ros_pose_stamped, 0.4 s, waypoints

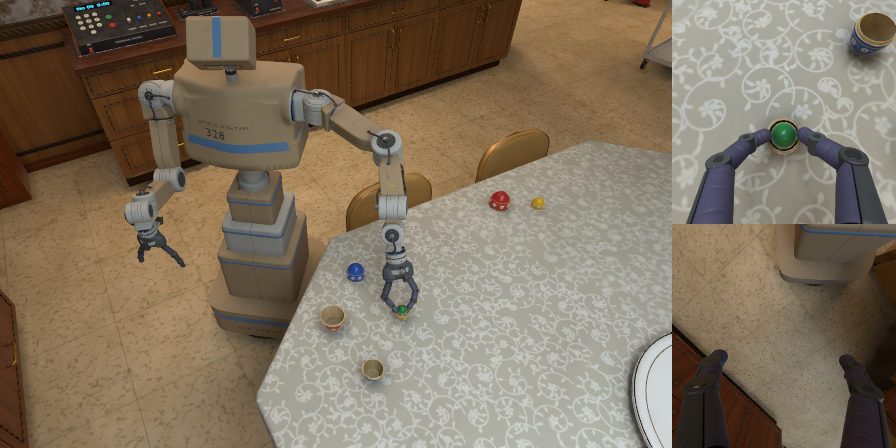R 432 -202 -4, 0 0 -100, 0 100 0, 126, tips 0 -74 146, 0 74 147. L 526 615 47, 45 21 -87, 43 -90 0, 29, tips 0 23 146, 0 -22 147. Base. Camera 1319 557 1191, -69 -12 -71, -16 99 -1
right_pose: {position: {x: 0.4321, y: -0.2018, z: -0.0038}, orientation: {x: 0.000, y: -1.000, z: 0.000, w: 0.001}}
right_gripper: {position: 0.1261}
right_thumb: {thumb_x: 0.0000, thumb_y: -0.0744, thumb_z: 0.1461}
right_index: {index_x: 0.0000, index_y: 0.0737, index_z: 0.1467}
left_pose: {position: {x: 0.5262, y: 0.6151, z: 0.0475}, orientation: {x: -0.942, y: -0.213, z: -0.253, w: 0.056}}
left_gripper: {position: 0.0291}
left_thumb: {thumb_x: 0.0000, thumb_y: 0.0232, thumb_z: 0.1459}
left_index: {index_x: 0.0000, index_y: -0.0224, index_z: 0.1466}
base: {forward: 0.0000, left: 0.0000, turn_left: 0.000}

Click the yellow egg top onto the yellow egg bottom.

right_pose: {position: {x: 0.4311, y: -0.2015, z: -0.0031}, orientation: {x: 0.000, y: -1.000, z: 0.000, w: 0.001}}
right_index: {index_x: 0.0000, index_y: 0.0736, index_z: 0.1468}
left_pose: {position: {x: 0.5266, y: 0.6145, z: 0.0568}, orientation: {x: -0.942, y: -0.213, z: -0.253, w: 0.056}}
left_gripper: {position: 0.0314}
left_thumb: {thumb_x: 0.0000, thumb_y: 0.0236, thumb_z: 0.1459}
left_index: {index_x: 0.0000, index_y: -0.0225, index_z: 0.1465}
base: {forward: 0.0004, left: -0.0001, turn_left: 0.000}
